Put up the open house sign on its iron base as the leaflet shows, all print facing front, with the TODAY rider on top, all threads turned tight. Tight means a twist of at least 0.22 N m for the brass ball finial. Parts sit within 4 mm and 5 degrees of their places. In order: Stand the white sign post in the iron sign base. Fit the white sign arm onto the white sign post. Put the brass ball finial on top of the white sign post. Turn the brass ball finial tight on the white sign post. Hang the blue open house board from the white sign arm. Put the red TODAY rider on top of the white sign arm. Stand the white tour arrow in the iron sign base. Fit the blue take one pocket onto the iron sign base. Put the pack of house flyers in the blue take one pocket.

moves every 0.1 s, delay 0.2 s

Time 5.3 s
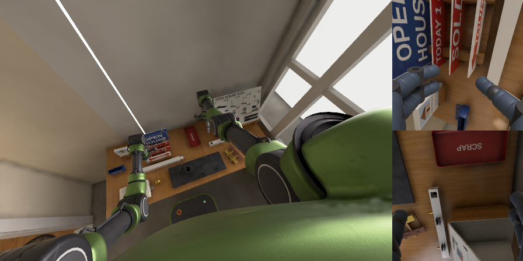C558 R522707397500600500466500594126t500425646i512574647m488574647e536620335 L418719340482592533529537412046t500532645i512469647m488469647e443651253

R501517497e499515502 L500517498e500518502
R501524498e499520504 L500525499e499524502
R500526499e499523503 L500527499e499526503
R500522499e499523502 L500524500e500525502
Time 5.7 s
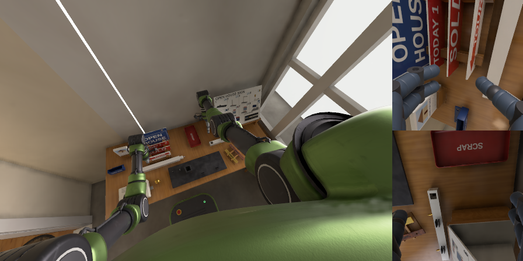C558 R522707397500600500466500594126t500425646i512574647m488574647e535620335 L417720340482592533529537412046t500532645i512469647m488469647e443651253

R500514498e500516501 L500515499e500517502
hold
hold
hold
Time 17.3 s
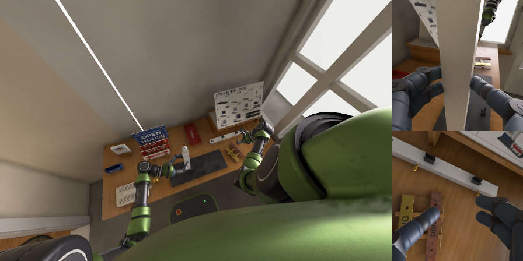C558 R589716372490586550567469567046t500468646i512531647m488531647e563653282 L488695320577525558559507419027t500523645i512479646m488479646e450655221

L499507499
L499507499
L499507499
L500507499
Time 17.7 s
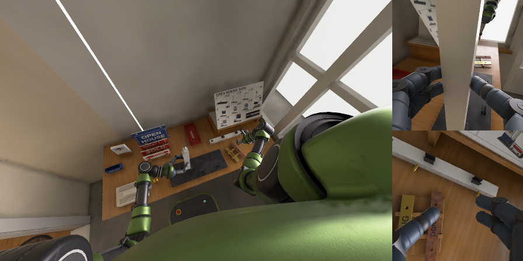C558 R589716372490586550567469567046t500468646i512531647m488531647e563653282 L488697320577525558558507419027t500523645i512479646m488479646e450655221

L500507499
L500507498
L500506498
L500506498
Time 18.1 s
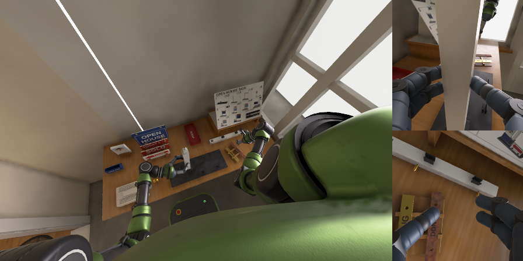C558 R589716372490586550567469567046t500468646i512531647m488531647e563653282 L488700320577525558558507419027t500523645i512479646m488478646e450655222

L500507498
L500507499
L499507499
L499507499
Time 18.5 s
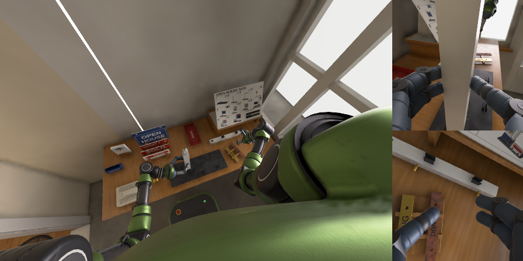C558 R589716372490586550567469567046t500468646i512531647m488531647e563653282 L488702320578525558558508419027t500523645i512478646m488478646e450655223

hold
hold
L500499498
hold
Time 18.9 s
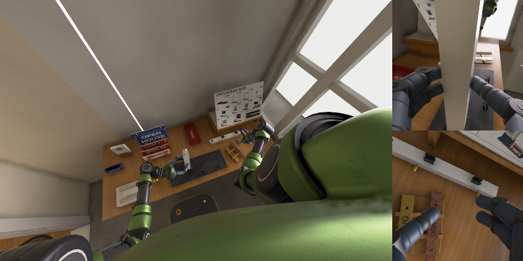C558 R589716372490586550567469567046t500468646i512531647m488531647e563653282 L488704320578524558558508419027t500523645i512478646m488478646e450655224

hold
hold
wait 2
Lt500486495i500512496m500512496
Lt500499500i500501500m500501500
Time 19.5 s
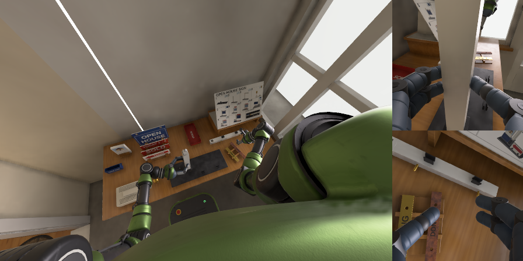C558 R589716372490586550567469567046t500468646i512531647m488531647e563653282 L488703320577525558558507419029t500523645i512478646m488477646e450655224

Lt500501500i500499500m500499500
Lt500503500i500498500m500498500
Lt500503500i500497500m500497500
Lt500506500i500494500m500494500
hold
Lt500504500i500496500
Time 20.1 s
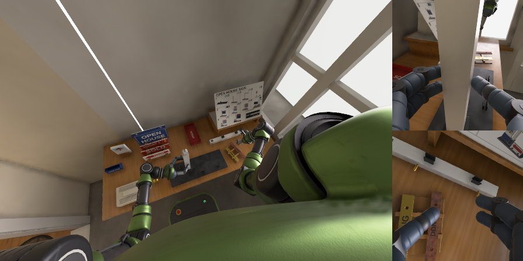C558 R589716372490586550567469567046t500468646i512531647m488531647e563653282 L488703320577525558559507419037t500527645i512474646m488474646e450655223

hold
hold
R498500499500501500500 L499499499
R496501500499505501500 L497499497
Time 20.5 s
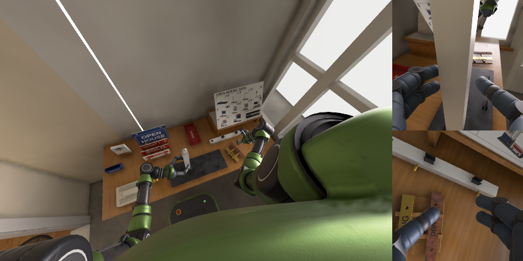C558 R589716372490586550567469567046t500468646i512531647m488531647e563653282 L488703320577525558559507419044t500531645i512470647m488470647e450655223

R491502501498510502500 L493498494
R486504502497517503500 L488496490
R481507504496523503500 L480495487499498500500
R476509505494529504500 L470494485496495500500
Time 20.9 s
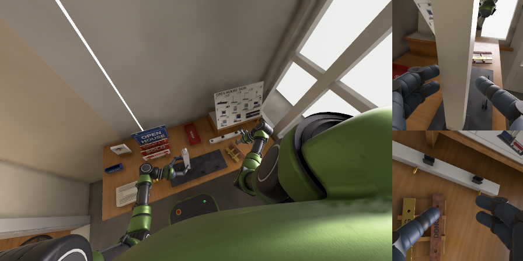C558 R587716373493587549574472561046t500468646i512531647m488531647e562653281 L486703319577525559559508419044t500531645i512470647m488470647e450655222

R473510506493533506500 L463495486494492501500t500503500i500497500m500497500
R471510506493535507500 L461497490491488501500
R471511506493536507500 L464499494490487501500
R471511506493536507500 L471501498491488501500
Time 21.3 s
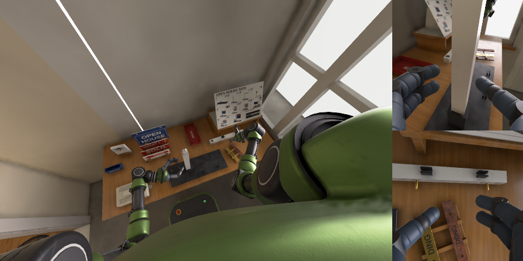C558 R579720375505590543593480532046t500468646i512531647m488531647e559654279 L475702314572529563565503424048t500533645i512468647m488468647e453654218

R471510506493536507500 L480501499493491501500
R471510506493536507500 L489501500
R472510506493536508500
R472510505494536508500
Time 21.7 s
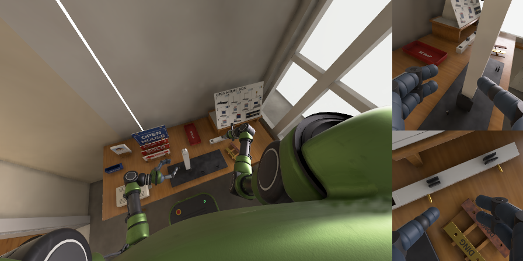C558 R569724377514594530599488492046t500468646i512531647m488531647e556654277 L466702314564536568573497432050t500534645i512467647m488467646e455654216

R472510506494535508500
R472510506494535508500
R473510506495535509500
R474510506495535509500
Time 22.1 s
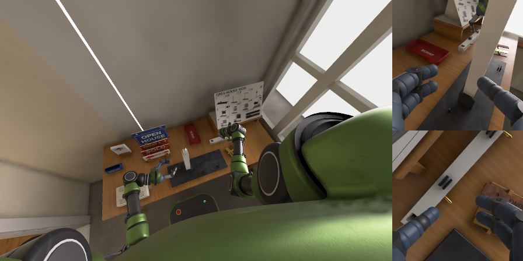C558 R560728379515598516588494453046t500468646i512531647m488531647e555654278 L466702314564536568574497432050t500534645i512467647m488467646e455654216

R474510505496534509500
R475510505496533509500
R476510504496531509500
R479508504497528508500
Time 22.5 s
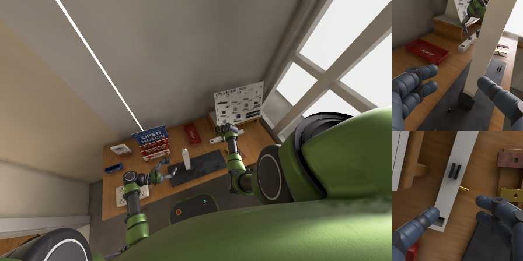C558 R551732381509599505563498422046t500468646i512531647m488531647e554653281 L466702314564536568574497432050t500534645i512467647m488467646e455654216

R483506503498522507500
R488504502499516505500
R492503501499510503500
R496501500500506502500
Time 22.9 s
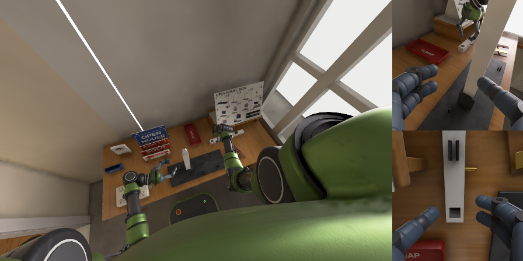C558 R545734382502600501538500408046t500468646i512531647m488531647e553653283 L466702314564536568574497432050t500534645i512467647m488467646e455654216

R498500499
hold
R500499499500500500500
hold
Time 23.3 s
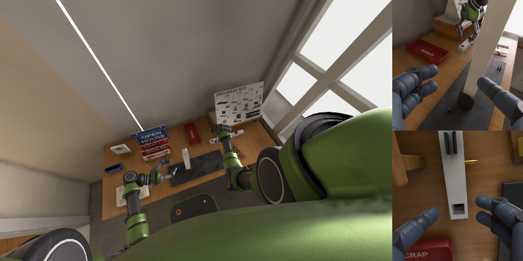C558 R544735383500600500533500406046t500468646i512531647m488531647e552653283 L466702314564536568574497432050t500534645i512467647m488467646e455654216

hold
R501502499
R503506500
R505511501500499500500
R506515503
R508519504
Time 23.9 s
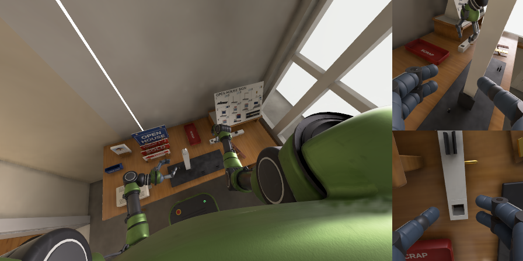C558 R544736383500600500534500406046t500468646i512531647m488531647e552653285 L466702314564536568574497432050t500534645i512467647m488467646e455654216

R509522504
R508521503
R507517502
R505513500
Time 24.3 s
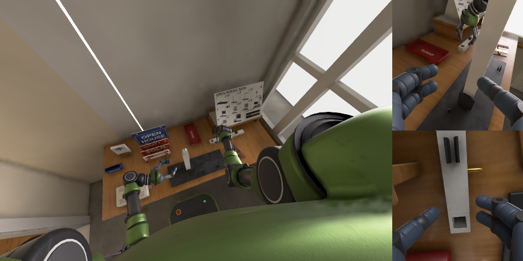C558 R547743384500600500534500406046t500468646i512531647m488531647e553652290 L466702314564536568574497432050t500534645i512467647m488467646e455654216

R504508500
R502505500
R501502500
hold
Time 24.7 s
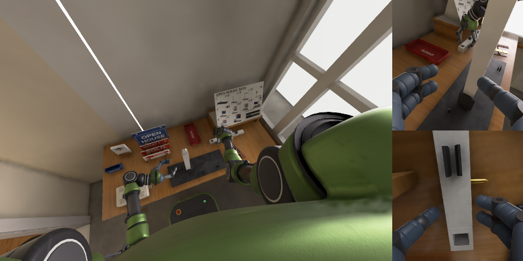C558 R548748385500600500534500406046t500468646i512531647m488531647e553651292 L466702314564536568574497432050t500534645i512467647m488467646e455654216

Rt500503500i500497500m500497500
Rt500505500i500495500m500495500
Rt500505500i500495500m500495500
Rt500505500i500495500m500495500
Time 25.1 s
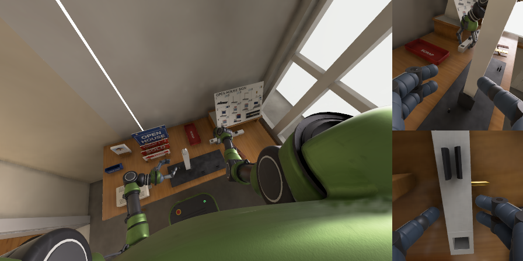C558 R549748385500600500534500406043t500469646i512530647m488530647e553651292 L466702314564536568574497432050t500534645i512467647m488467646e455654216

Rt500505500i500495500m500495500
Rt500505500i500495500m500495500
Rt500505500i500495500m500495500
Rt500501500i500499500m500499500
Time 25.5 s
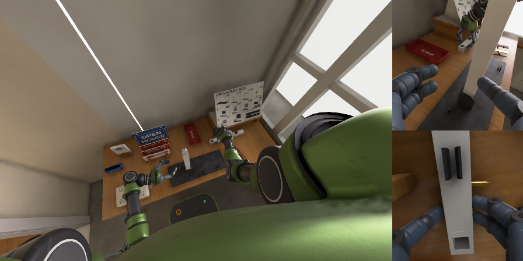C558 R549748385500600500534500406031t500476646i512524647m488524647e553651292 L466702314564536568574497432050t500534645i512467647m488467646e455654216

R500499499t500510497i500493498m500493498
Rt500520492i500485495m500485495
Rt500528487i500478492m500479492
R499497499t500526488i500478492m500479492
R499495499i500477491m500477491
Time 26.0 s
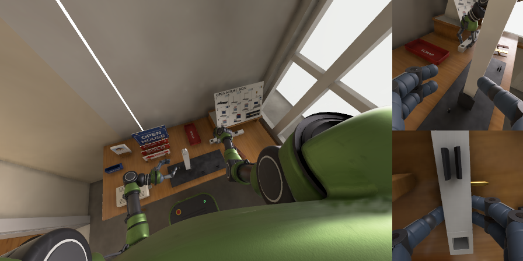C558 R549748385500600500534500406026t500479645i512522647m488522647e553651292 L466702314564536568574497432050t500534645i512467647m488467646e455654216

R497490498
R495485497
R493475496499500500500
R492466495498500500500
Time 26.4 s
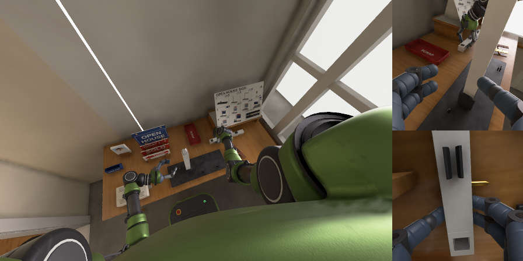C558 R548746385500600500534500406026t500479644i512522647m488522646e553651290 L466702314564536568574497432050t500534645i512467647m488467646e455654216

R495456496498500500500
R499449496497500500500
R505442499
R510439500
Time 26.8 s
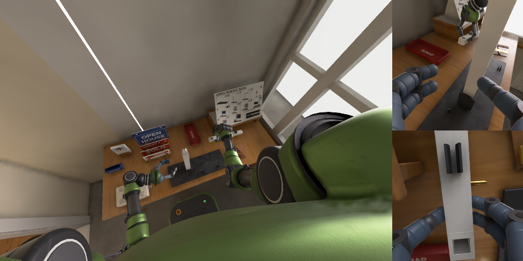C558 R546733383499600498534498406025t500479644i512522647m488522646e553653285 L466702314564536568574497432050t500534645i512467647m488467646e455654216

R514436503500500500500
R517436504501501499500
R519436504502501499500
R519437504502501499500
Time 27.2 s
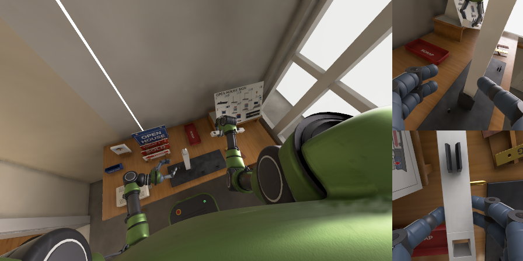C558 R550712384499600497534498406025t500479644i512522647m488522646e554653283 L466702314564536568574497432050t500534645i512467647m488467646e455654216

R518441504502501499500
R516448504
R513460503
R509471502500501499500
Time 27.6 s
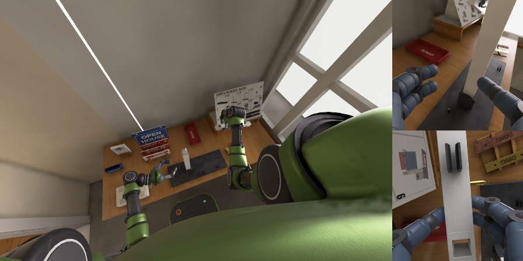C558 R556692386500600500533500406025t500479644i512522647m488522646e555653285 L466702314564536568574497432050t500534645i512467647m488467646e455654216

R505483500
hold
hold
hold
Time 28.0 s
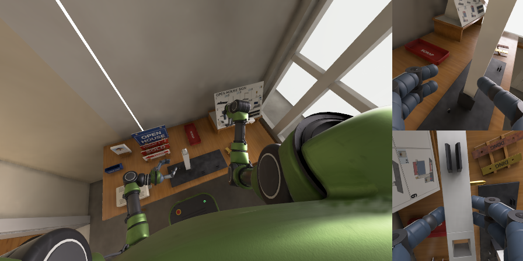C558 R558685387500600499532499405025t500479644i512522647m488522646e555652287 L466702314564536568574497432050t500534645i512467647m488467646e455654216

hold
R500496499501500497500
R500492498501500495500
R500484497502499491500
R501475496503499487500
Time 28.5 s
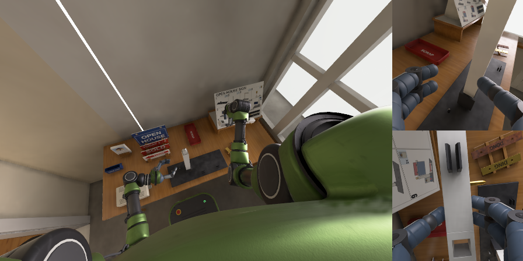C558 R559684387501600500532499405025t500479644i512522647m488522646e555652287 L466702314564536568574497432050t500534645i512467647m488467646e455654216

R501464494503499484500
R501455493504500483500
R502451493503500484500
R502453493502500487500
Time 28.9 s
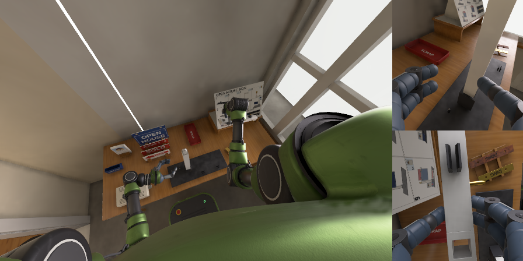C558 R559676386515599503533497406025t500479644i512522647m488522646e553652287 L466702314564536568574497432050t500534645i512467647m488467646e455654216

R502462494501500491500
R501472495501500494500
R500484497
R500492498
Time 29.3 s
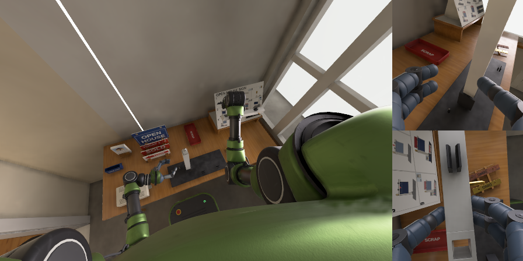C558 R560661384529596505532495406025t500479644i512522647m488522646e552651291 L466702314564536568574497432050t500534645i512467647m488467646e455654216

hold
hold
hold
hold
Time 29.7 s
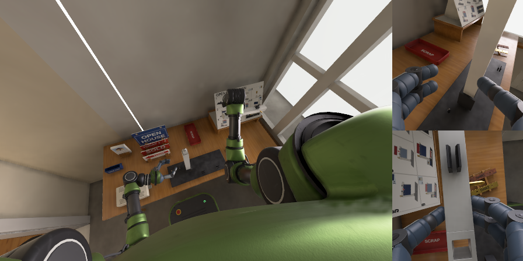C558 R560658384530595506532495406025t500479644i512522647m488522646e552651291 L466702314564536568574497432050t500534645i512467647m488467646e455654216

Rt500524490i500476490m500478492
B498506500
B496517500
B493529499
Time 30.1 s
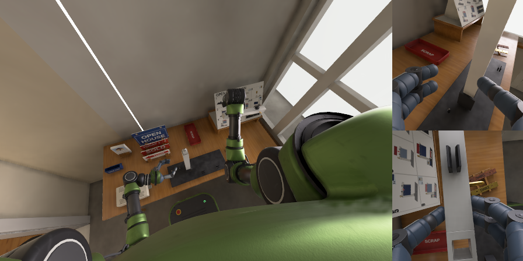C558 R560658384530595505532495406025t500479645i512522647m488522646e551651291 L466702314564536568574497432050t500534645i512467647m488467646e454654215

B490540499
B487549499
B486555499
B485559498
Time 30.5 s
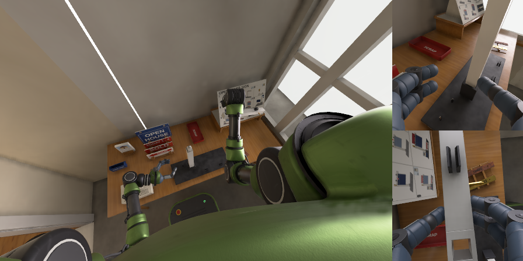C558 R559659383530595505533495406026t500479645i512522647m488522646e548651288 L465702313564536568574497432050t500534645i512467647m488467646e451654213

B485561498
B485560498
B486557499
B487552499
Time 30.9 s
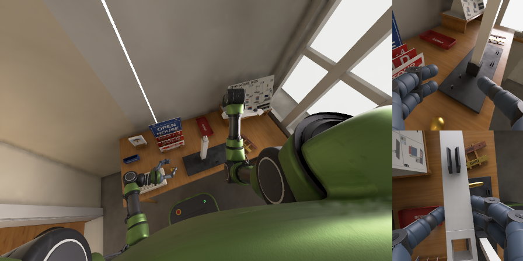C558 R560658384530595505532495406026t500479645i512522647m488522646e549651290 L466702314564536568574497432050t500534645i512467647m488467646e452654214

B488545499
B490535499
R503500500 L503499500500500500500 B494525499
B497513500
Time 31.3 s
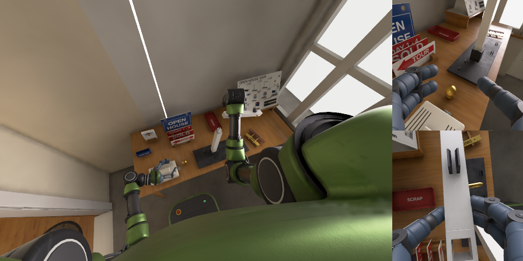C558 R561658384531595506532495406026t500479645i512522647m488522646e552651291 L467702315564536568574497432050t500534645i512467647m488467646e455654216

hold
hold
hold
hold
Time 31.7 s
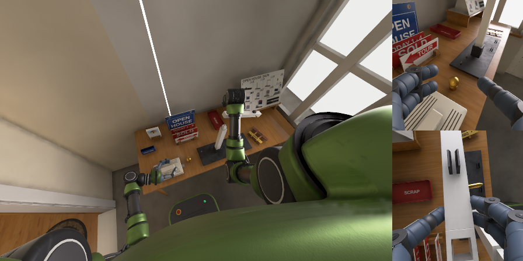C558 R561658384531595506532495406026t500479645i512522647m488522646e553651292 L467702315564536568574497432050t500534645i512467647m488467646e456654216

hold
hold
hold
hold
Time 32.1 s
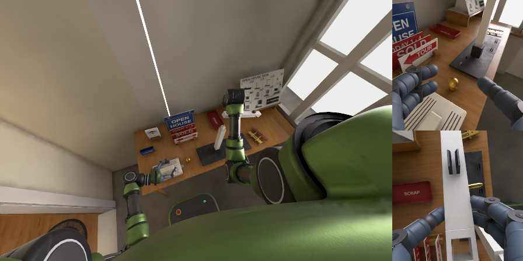C558 R560658384530595505532495406026t500479645i512522647m488522646e552651291 L466702314564536568574497432050t500534645i512467647m488467646e455654216

hold
R500494497
R498487494
R495477489
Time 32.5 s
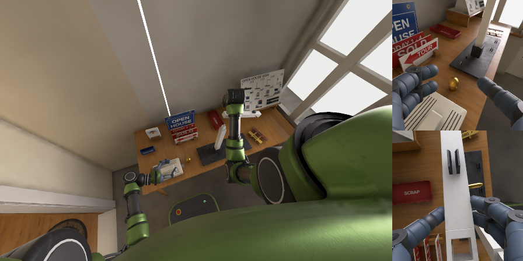C558 R560658384530595505532495406026t500479645i512522647m488522646e552651291 L466702314564536568574497432050t500534645i512467647m488467646e455654216

R493470483500499500500
R491465474
R490465467
R490473464500498500500
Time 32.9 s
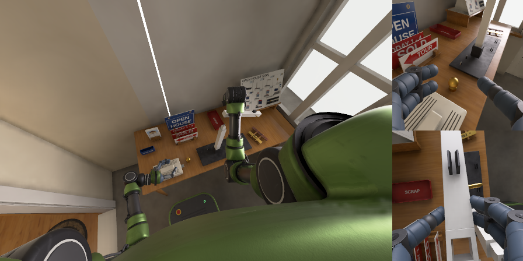C558 R559651380530595506533495406026t500479645i512522647m488522646e551651292 L466702314564536568574497432050t500534645i512467647m488467646e455654216

R491484464
R494496470499498499500
R496504478
R498508488
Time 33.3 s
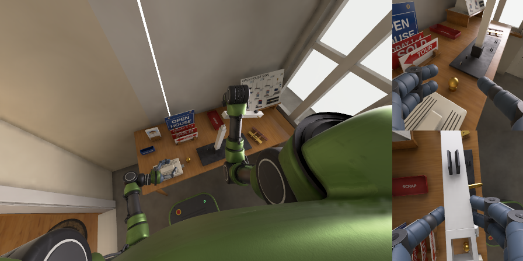C558 R556643369530595507535496406026t500479645i512522647m488522646e551652288 L466702314564536568574497432050t500534645i512467647m488467646e455654216

R499508494
hold
hold
R500500499
